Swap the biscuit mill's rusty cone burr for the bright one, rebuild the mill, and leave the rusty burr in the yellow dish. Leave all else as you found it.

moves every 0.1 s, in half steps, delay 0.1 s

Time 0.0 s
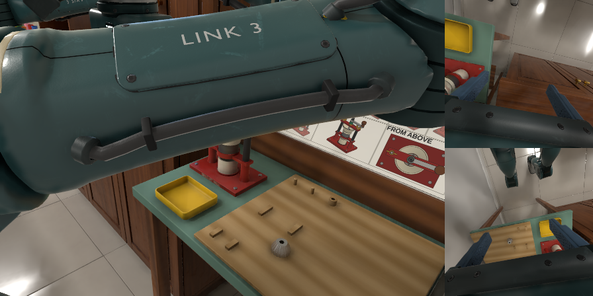C528 R474543344500600501432499573110e530509299 L445565453501600500432501574110e371524448

hold
R500494500 L500494500
R500480500e500482500 L500480500e500482500
R500464500e500466500 L500464500e500466500
R500456500e500458500 L500456500e500458500
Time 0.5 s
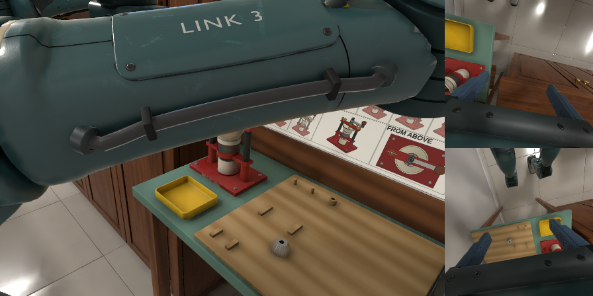C528 R474541344500600501432499573110e530507299 L445563453501600500432501574110e371523448

R500458500e500458500 L500458500e500460500
R500466500e500462500 L500466500e500462500
R500482500e500476500 L500482500e498474499
hold
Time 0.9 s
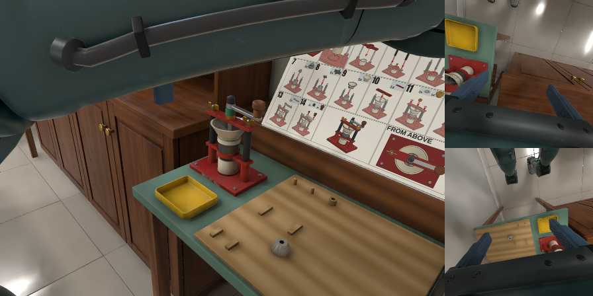C528 R474532344500600501432499573110e530498299 L445554453501600500432501574110e371514448

R500500500
hold
hold
hold
B501502501
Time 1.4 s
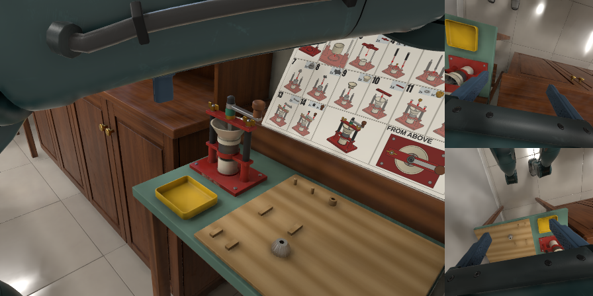C528 R474532344500600501432499573110e530497299 L445554453501600500432501574110e371513448

B505507502
B509514503
B513521505
B516526507
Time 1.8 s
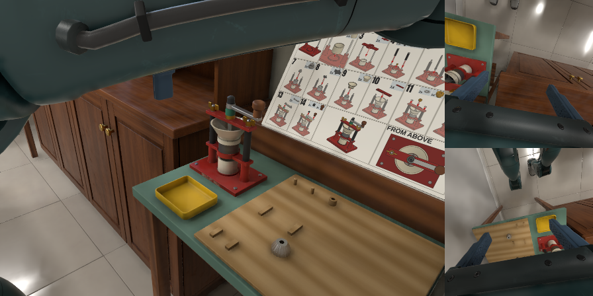C528 R473532347500600501431499573110e529497303 L444553456501600500432500573110e370513451

B518530508
B520533508
B521534509
B521534509
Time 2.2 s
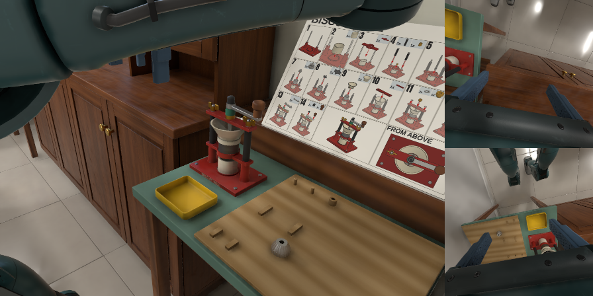C528 R469532364500600501430499571110e527497320 L438554472501600500430501572110e364513464

B520533509
B518530508
B516525507
B513520505
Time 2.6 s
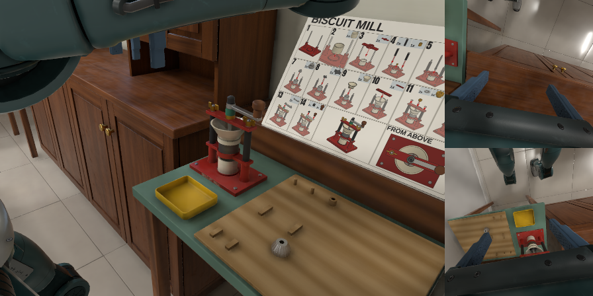C528 R465532382500600501428499569110e523497340 L430554489501600500428501570110e356513480

B509515503
B505508502
hold
hold
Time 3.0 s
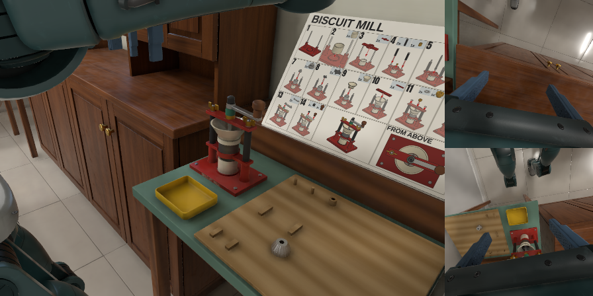C528 R462532391500600501427500569110e521497349 L427554498501600500428501569110e353513487

hold
hold
hold
R514506509500512500460e502492487 L514502484492490498460
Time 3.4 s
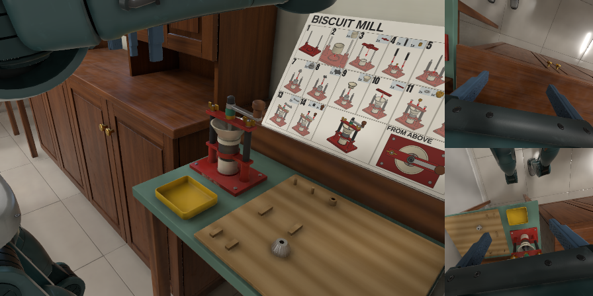C528 R463532390500600501427499568110e522497349 L427554497501600500428501569110e353513487

R530514516500526500460e504488473 L531502468481476498460
R548522529500542500460e505496471 L550504451471462495460
R564528539500554500460 L566504436463452494460
R570532544500562500460 L574504427459446494460
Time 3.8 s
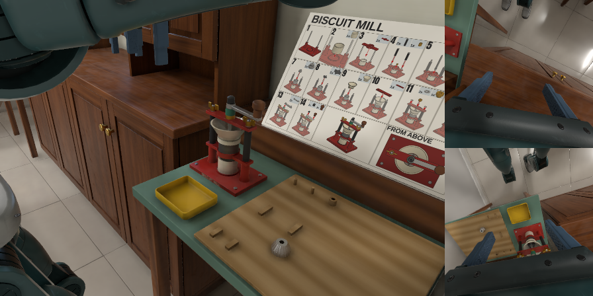C528 R468534394500600501441499581091e522496345 L433554491504599488417510555091e358514487

R574534546501564498460 L576504423457444493460
R574534546499566497463 L577504426455444492500
R574534546499566497500 L579502427456444490500
R573534548501566498500 L578502428456442490500
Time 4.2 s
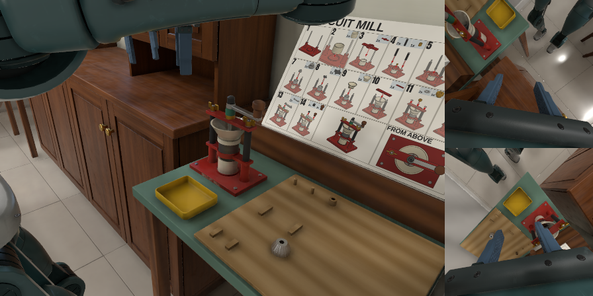C528 R484541404500600500485500599055e523500343 L450555475520590461404526511055e365520487

R573534548501566498500 L580500429455442492500
R574534546501566498500 L580500429455444492500e508532493
R573534548501564498500 L581500432456444490500
R569532546501562498500 L580500434458442491500
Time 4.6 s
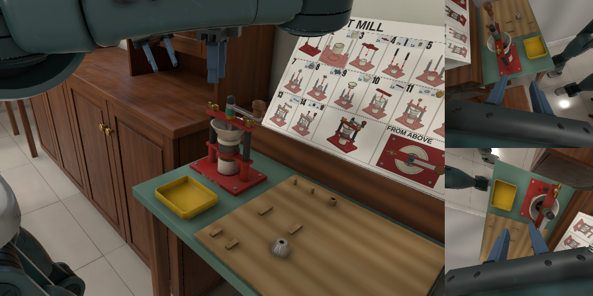C528 R500549414500600499534501594036e523504345 L467555460545572448412527462042e368527486

R563528541501556498500e495504524 L579502436457442493500
R547522531501542498500 L577502439458444491500
R530514521501528498500 L572500446460448492500
R513508510503514499500 L554498457470460493500
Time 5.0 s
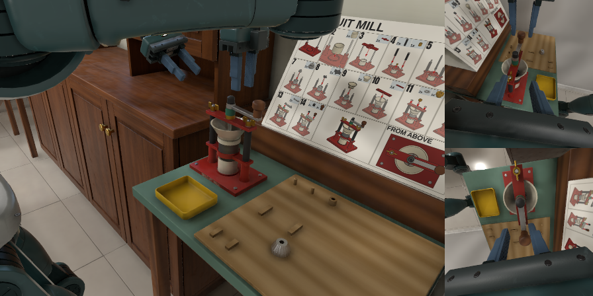C528 R513555423499600499569501573036e522505350 L485556446570552452438512422042e372534483

L533498471480474495500
R500498500 L516498485491488496500
L504500495498496499500
hold
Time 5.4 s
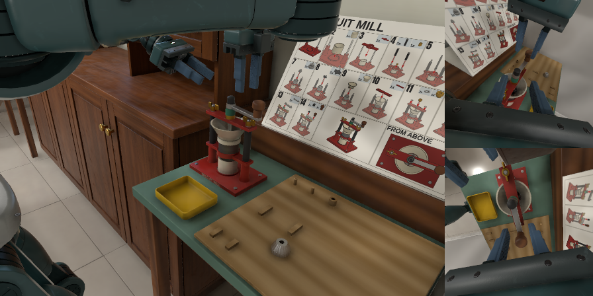C528 R515556424500600500573500568036e522506351 L493555439581542460456500410042e376537482

hold
R498516499
R496536498500498500500
R497550496
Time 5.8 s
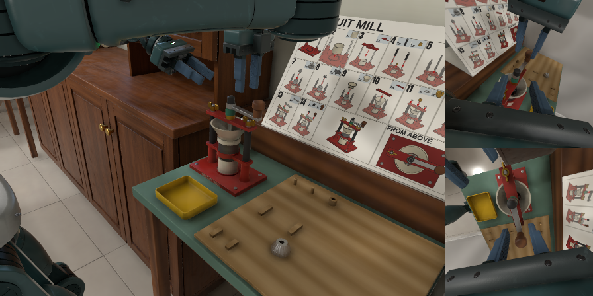C528 R515556424500600500573500568036e522506350 L493555439581543461457500410042e376537482

R497554496
R496548498
R498536499
R500518500
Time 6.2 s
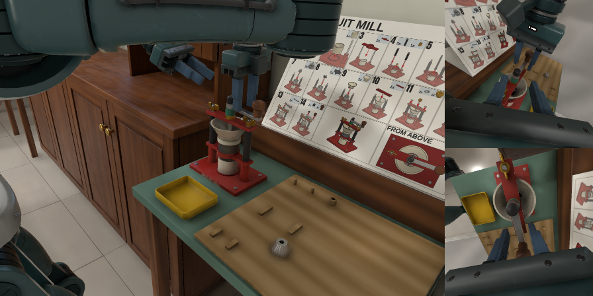C528 R514568424500600500573500569036e522511350 L493555439581543461456500410042e376537482

hold
hold
R500500500502498501464
hold
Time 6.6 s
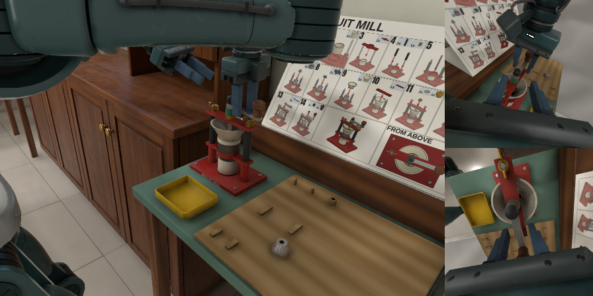C528 R514570424500600500572500569036e522512350 L493555439581543461456500410042e376537482

R500500500500500500500
hold
hold
hold
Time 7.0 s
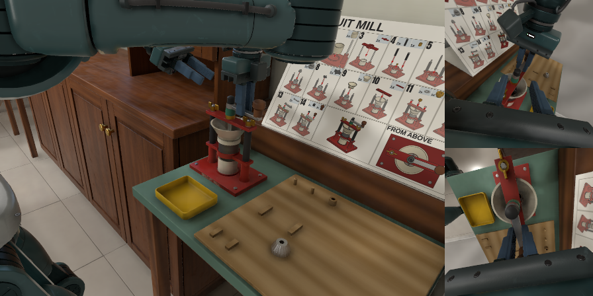C528 R514570424499600501572500569013e522512350 L493555439581543461456500410042e376537482

hold
hold
R498500499500506500500 L513508495
R495500497500514500500 L527518489501498498500
R494500495500522500500 L542526482
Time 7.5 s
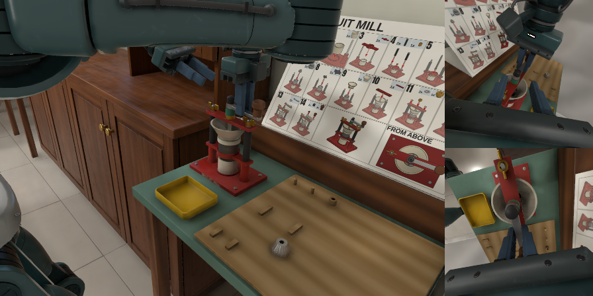C528 R514570424500600500574500567013e522512350 L495557439582542461457500410042e377537481

R490500493498528499500 L549530481500498500500
R490500493498534499500 L544526481500498500500
R487500494500534500500 L536520484
R487500494500534500500 L527514489
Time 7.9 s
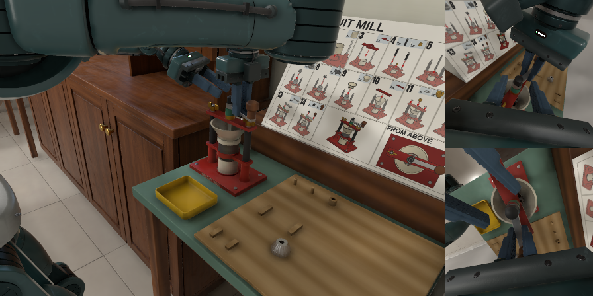C528 R512570422500600500587500549013e522513349 L505562435582542462458500409042e386541477

R487500494500534500500 L522512491
R486500496500534500500 L512506494
R488500497500530500500
R492500498500522500500 L500500500
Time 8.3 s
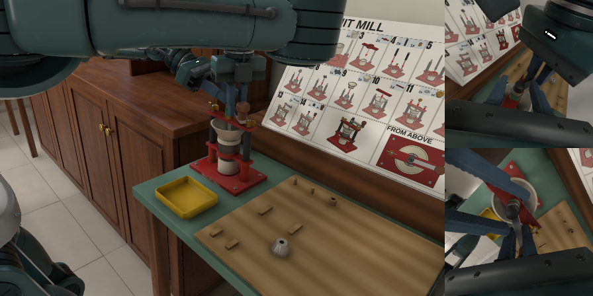C528 R509570421500600500597500525013e523513348 L509564433582542462458500409042e391542475

R494500499500514500500
R497500501500508500500
hold
R500500500
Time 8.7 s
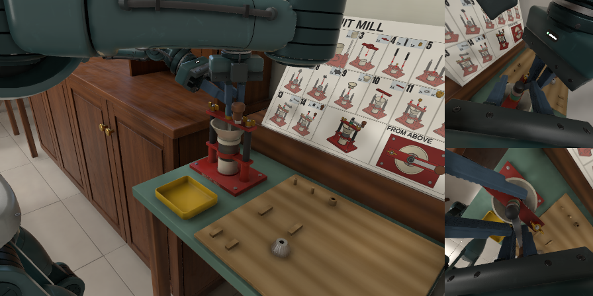C528 R508570421500600499599500516013e523513349 L509564433582542462458501409042e391543475

L500500500500500500460
L500500500500500500460
L500500500500500500460
L500500500500500500467
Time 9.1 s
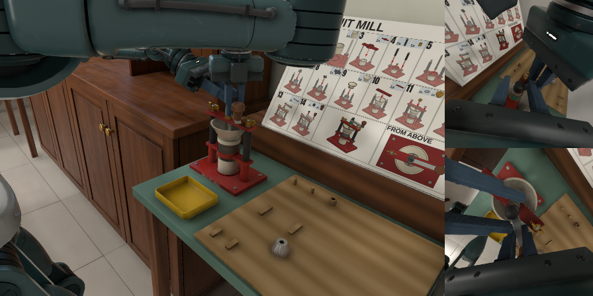C528 R508570421500600499599500515013e523513348 L509564433582542462458501409033e391543475

hold
hold
hold
hold
R498504499508500502500
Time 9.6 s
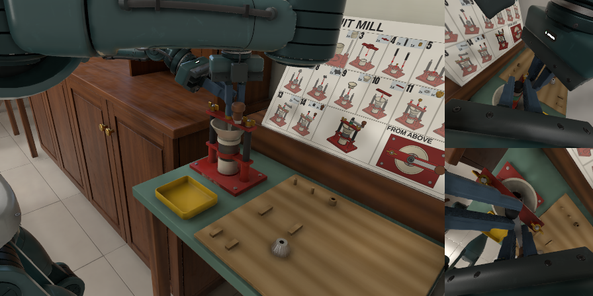C528 R508570421500600500599500515013e523513349 L509564433582542462458500409017e391543475

R498506499516500503500 L500498504
R498508499518498504500 L500494504
R499508502516498503500 L500488504
L500478504
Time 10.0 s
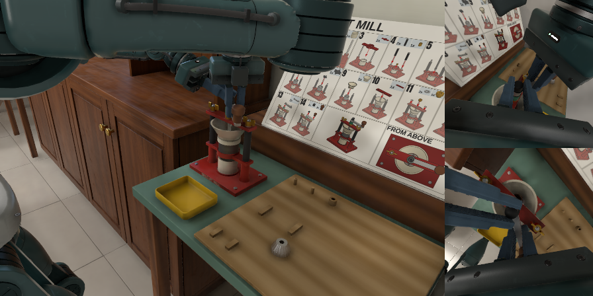C528 R508570421499600507599500515013e523514344 L509564432582542461457501410017e391542475

R498504499 L502464505e499480511
Re501494498 L500464504
L500466500
L500470500
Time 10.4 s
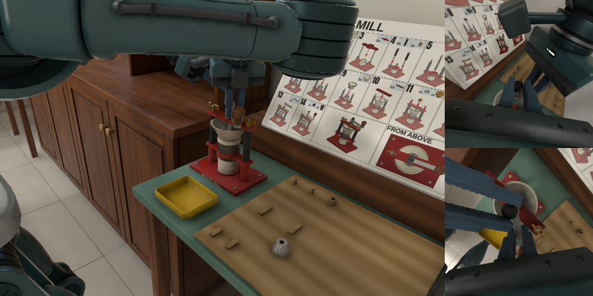C528 R508571421498599512599500516013e524514342 L509558433582542462458501409017e391539476

L500478500
hold
L500498500
hold
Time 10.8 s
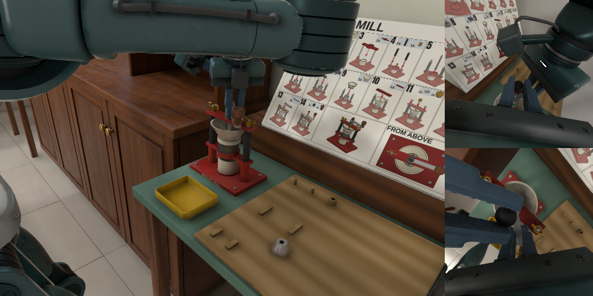C528 R508571421498599512599500516013e524514342 L509553433582542462458500409017e392537477

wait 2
R500502500496500500500 L484510497
R500500500489500499500 L464522492
R500496500484500497500 L442536488
R500494500479500497500 L426546483
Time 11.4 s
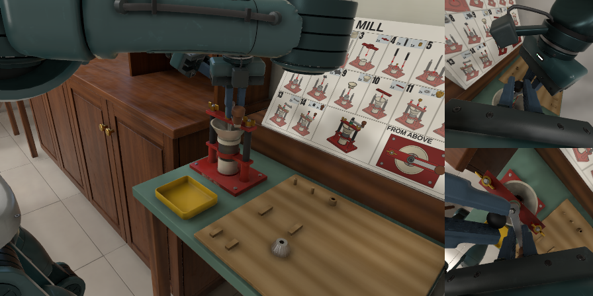C528 R508571421498600509599501516013e524514344 L505556432582542462458501409017e389539478

R500494500482500496500 L415552480
R500492500488500497500 L413552479
R501478498494500499500 L416550480
R501462498 L423548481500500500500
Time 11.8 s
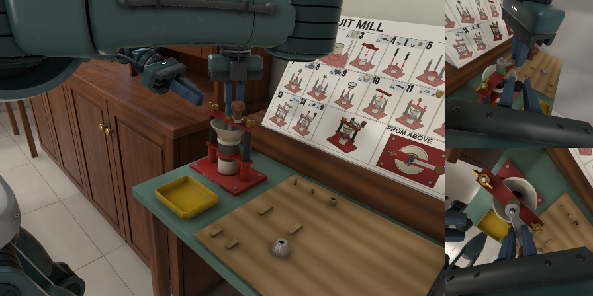C528 R508569421500600497599500516013e522512350 L487566428583542462458501409017e373546478

R502450496 L441536485
R504448486500496500500 L462524491
R515470463500490500500 L482512496
R523498438500482500500
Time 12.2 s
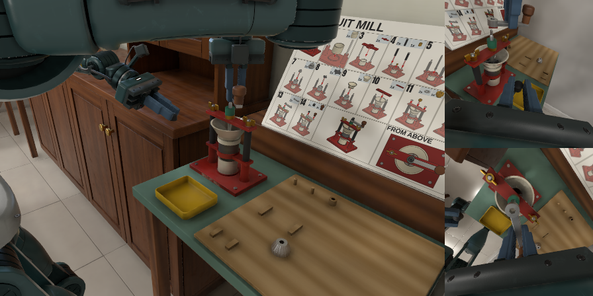C528 R508561420500600496599500516013e523508349 L475574425583542462458501409017e360551476

R529516419499476502500
R533524407497474501500
R532534404497472501500
R527544409500472500500
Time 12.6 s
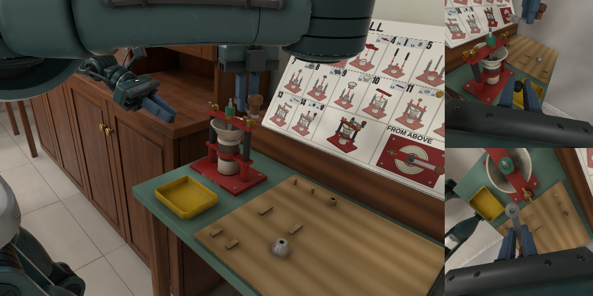C528 R514562403501600496595500533013e525509332 L473575425582542462458501409017e359551476

R518560420500472500500
R508576431498472499500
R499590446497474501500
R491596458499476502500e491518472
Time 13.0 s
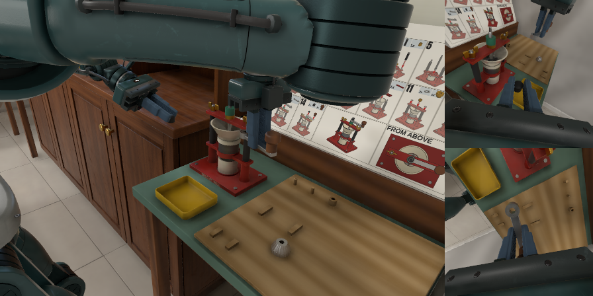C528 R519575385503600496585500552013e523513314 L473575425582542462458501409017e359551476

R482596463500478500500
R471590462501482498500
R457582455500486500500
R447568453500492500500
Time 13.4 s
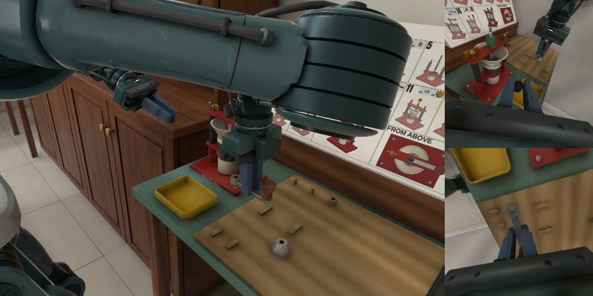C528 R516593378503600496577500564013e521518309 L474575425582542462458501409017e359551476

R452550462
R462536473
R476528484
R488526492
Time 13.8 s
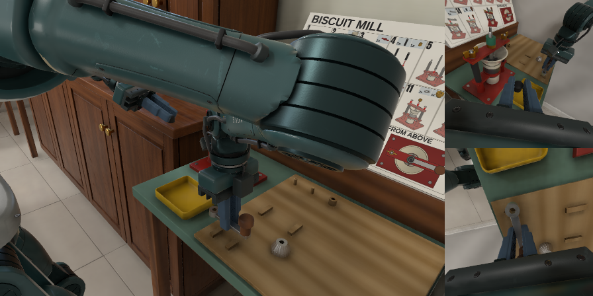C528 R505607369504600496574500568013e519522305 L473575425582542462458501409017e359551476

R497524496500498500500
R500520500
R500512500
hold
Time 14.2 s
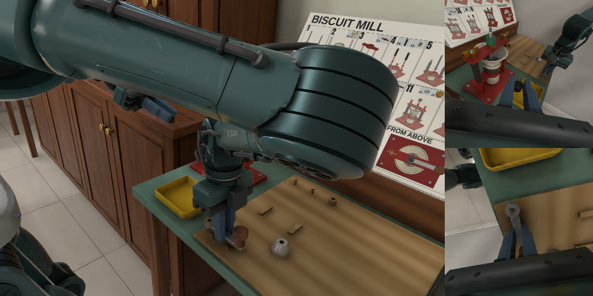C528 R504612368504600496573500568013e519524306 L474575425582542462458501409017e359551476

hold
hold
R500500500500500500517
hold
hold
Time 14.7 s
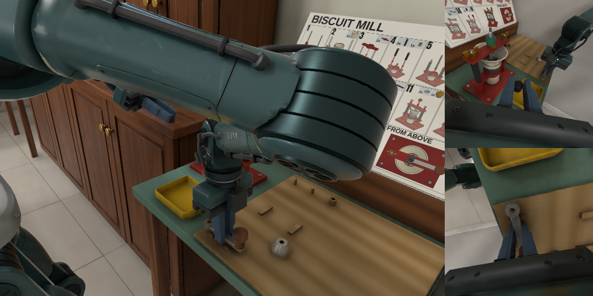C528 R504613368504600496573500568013e519525306 L474575425582542462458501409017e359551476

hold
R500490500
R502472501
R505448509
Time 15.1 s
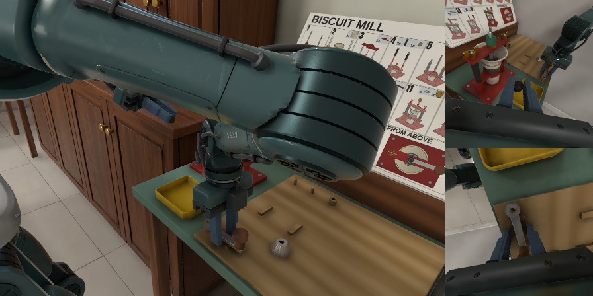C528 R504612368504600496573500568030e519524306 L474575425582542462458501409017e359551476

R508426521
R515418538501502503470
R524424558
R529430569501500503500e518480546
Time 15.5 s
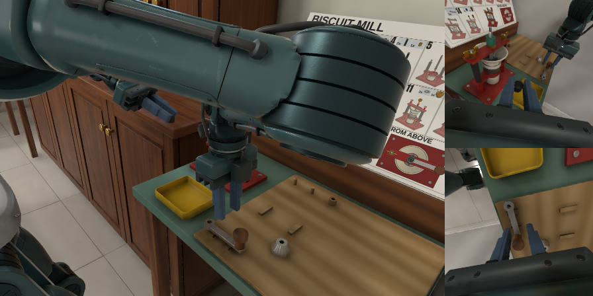C528 R506598372503600496573500568028e519520305 L473575425582542462458501409017e359551476

R528430571e518476551
R528428571504500502500e515478549
R528430571e513478552
R529432574502500501500
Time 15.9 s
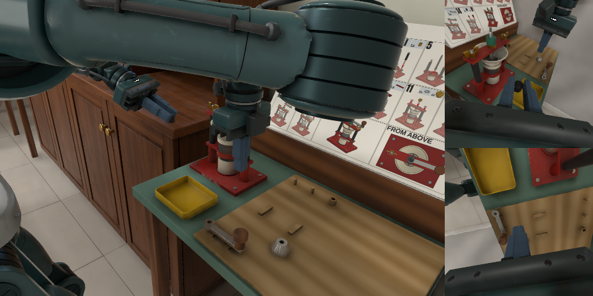C528 R512582387502600498573500568000e523515316 L473575425582542462458501409017e359551476

R527434579502500501500
R520444585504500502500
R513456590
R505472593
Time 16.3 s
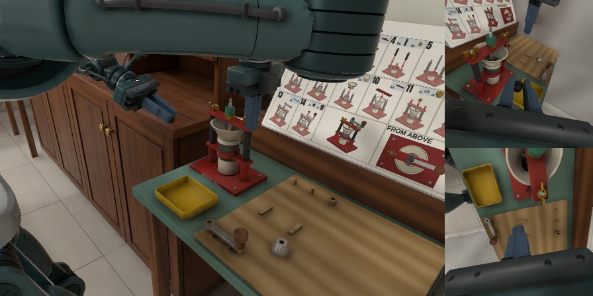C528 R517568404500600500573500568000e525511330 L474575425582542462458501409017e359551476

R497486596
R493496581
R491502556
R494504531
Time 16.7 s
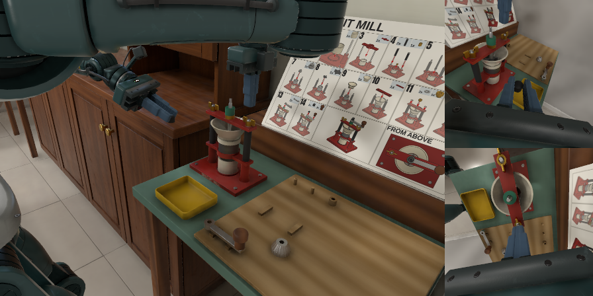C528 R517564422499600500573501569000e522510349 L474575425582542462458501409017e359551476

hold
hold
hold
hold
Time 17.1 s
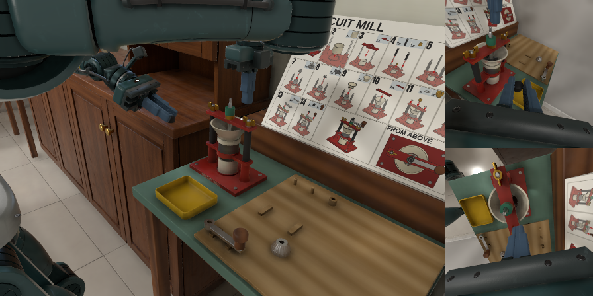C528 R516565427500600500573500568000e521510353 L474575425582542462458501409017e359551476

hold
R503500499
hold
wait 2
R500518500
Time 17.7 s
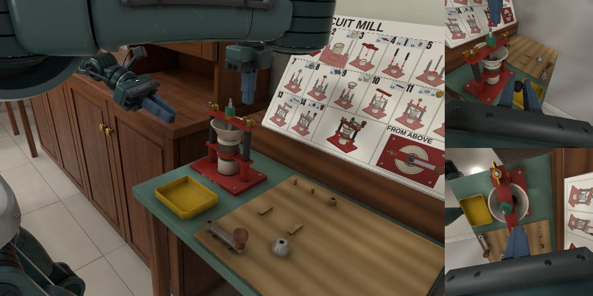C528 R516565427500600500573500568000e522510353 L474575425582542462458501409017e359551476

R500536500
R500540500
R498534499
R492520494
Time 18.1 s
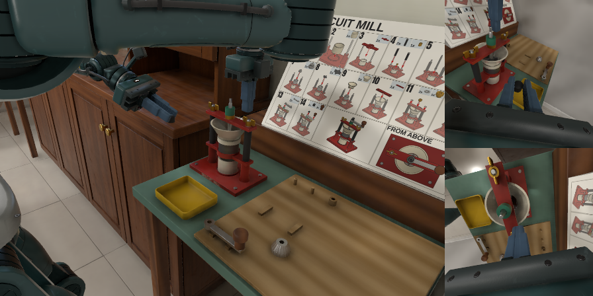C528 R516571427500600500573500568000e521513353 L474575425582542462458501409017e359551476

R487506490
R486500487
R484500486
R486500487
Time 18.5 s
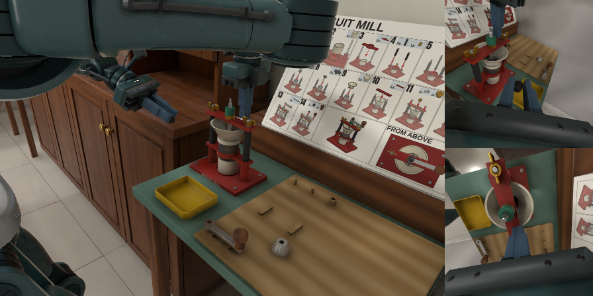C528 R515573426500600501573499568000e522514352 L474575425582542462458501409017e359551476

hold
L500500500
hold
R497500496
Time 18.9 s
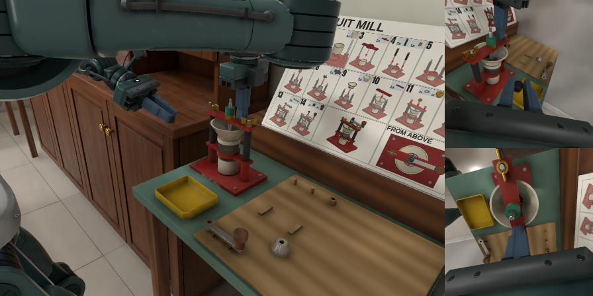C528 R513573424500600501573499568000e522514351 L474575425582542462458501409017e359551476

R490498484
R486498469
R503500457
R521500455
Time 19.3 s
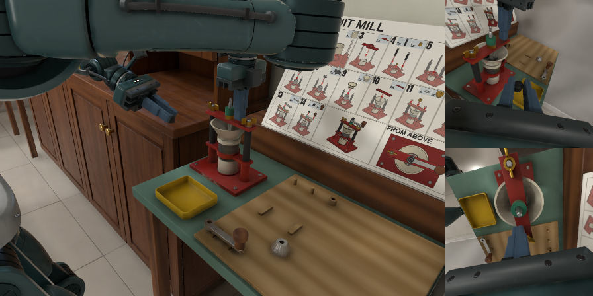C528 R512573421500600501573499568000e523514348 L474575425582542462458501409017e359551476

R542500471
R552500493
R546500520e498492519
R534500540
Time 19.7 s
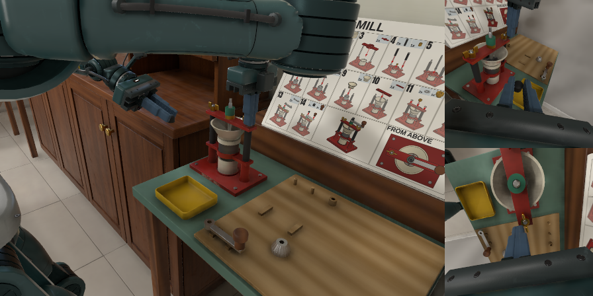C528 R518573415500600500573500569000e524514341 L473575425583542462458501409017e359551476

R507498550
R482498547
R461498530501500498500
R448500511
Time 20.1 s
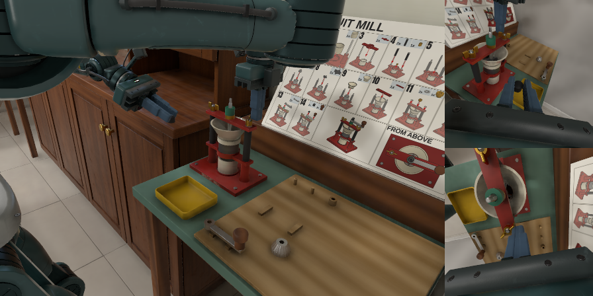C528 R521573424500600500573500568000e522513350 L474575425582542462458501409017e359551476

R455500483
R467500462
R490500451
R516500452
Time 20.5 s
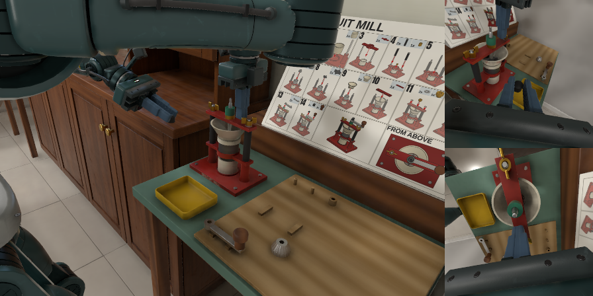C528 R512573422501600500573499569000e523513349 L474575425582542462458501409017e359551476

R540500468
R551500486
R549500514
R542500538
